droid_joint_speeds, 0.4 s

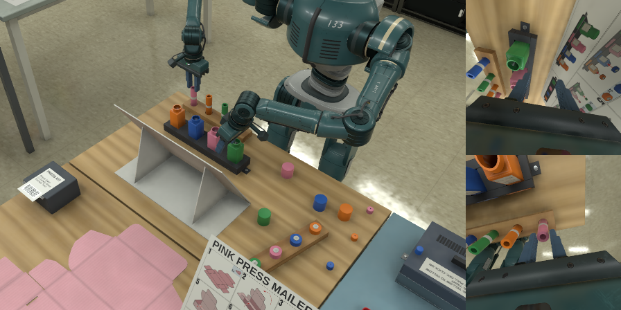R joints 89 95 -113 132 -107 72 39, 272 -374 957, 0 1 -100, 1 -100 -1, 26. L joints 76 15 -85 86 -97 71 -21, 466 -59 998, 0 -34 -94, 100 0 0, 52. Torso joints 496. Base. Camera 1342 638 2050, -57 -43 -70, -64 77 4

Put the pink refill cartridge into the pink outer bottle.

[0.02, 0.03, 0.04, 0.02, 0.04, 0.06, -0.01, 1.00, 0.00, 0.00, 0.00, 0.00, 0.00, 0.00, 0.00, 0.53, 0.000, 0.000, 0.000, 0.000]
